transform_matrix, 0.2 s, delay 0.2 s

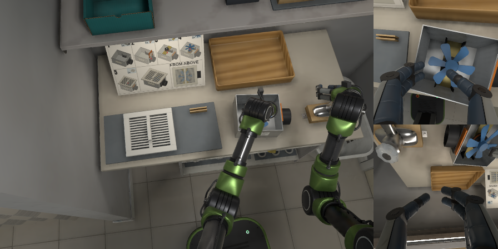R 599 -407 1123, 62 -1 -79, 0 100 0, 22, tips 0 -20 145, 12 19 146, -12 19 146. L 626 -172 959, 33 9 -94, -7 -99 -12, 42, tips 0 29 145, 12 -30 147, -12 -29 146. Base. Camera 235 188 2099, 33 -6 -94, -23 -97 -1
right matrix: -0.788 0.004 0.615 0.599 0.002 1.000 -0.005 -0.407 -0.615 -0.003 -0.788 1.123; gripper: 0.022; thumb: 0.000 -0.020 0.145; index: 0.012 0.019 0.146; middle: -0.012 0.019 0.146
left matrix: 0.940 -0.075 0.332 0.626 -0.109 -0.990 0.086 -0.172 0.323 -0.117 -0.939 0.959; gripper: 0.042; thumb: 0.000 0.029 0.145; index: 0.012 -0.030 0.147; middle: -0.012 -0.029 0.146
base: 0.000 0.000 0.000

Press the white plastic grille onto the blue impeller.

right matrix: -0.788 0.005 0.615 0.599 0.001 1.000 -0.006 -0.407 -0.615 -0.005 -0.788 1.123; middle: -0.012 0.018 0.146
left matrix: 0.843 0.212 0.495 0.628 0.130 -0.972 0.195 -0.083 0.522 -0.100 -0.847 0.963; gripper: 0.049; thumb: 0.000 0.034 0.145; index: 0.012 -0.033 0.147; middle: -0.012 -0.032 0.147
